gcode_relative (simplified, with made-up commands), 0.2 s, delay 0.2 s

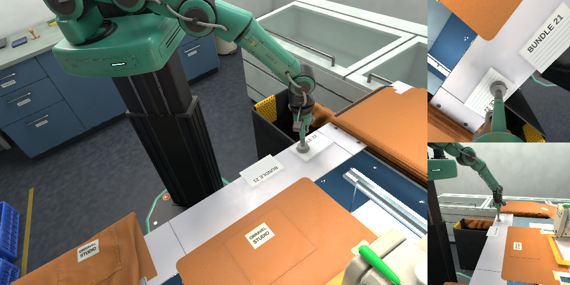R 0 538 -2, 1 3 -100, 0 -100 -3, 0. Camera 668 553 725, -65 -32 -69, -25 95 -20

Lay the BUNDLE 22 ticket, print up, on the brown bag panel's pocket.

G91 G1 X1.8 Y-0.2 Z11.0
